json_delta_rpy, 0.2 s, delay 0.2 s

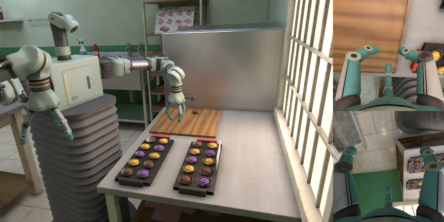R 331 -321 279, 0 0 -100, 37 93 0, 142, tips 0 -82 147, 71 41 147, -71 41 147. L 400 372 88, 0 -1 -100, 76 -65 1, 50, tips 0 33 147, 29 -16 147, -28 -16 147. Base. Camera 1075 -744 623, -52 78 -35, 84 54 -5

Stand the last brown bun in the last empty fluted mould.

{"left": {"position": {"x": -5.4, "y": 49.3, "z": -0.1}}}
